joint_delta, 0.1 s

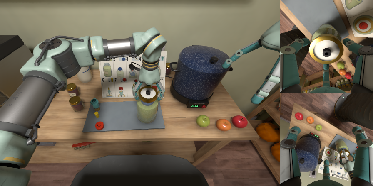R joints 126 61 -88 115 -117 146 91, 356 -319 407, 0 0 -100, 0 100 0, 142, tips 0 -82 147, 71 41 147, -71 41 147. L joints 95 6 -90 85 -121 111 40, 492 -45 209, 0 0 -100, 100 -6 0, 99, tips 0 57 147, 50 -29 147, -49 -29 146. Torso joints 463. Base. Camera 107 -3 619, 69 0 -73, -1 -100 0

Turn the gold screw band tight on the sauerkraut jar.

L472499541499441553868501t500500500i500500500m500500500 B500500500
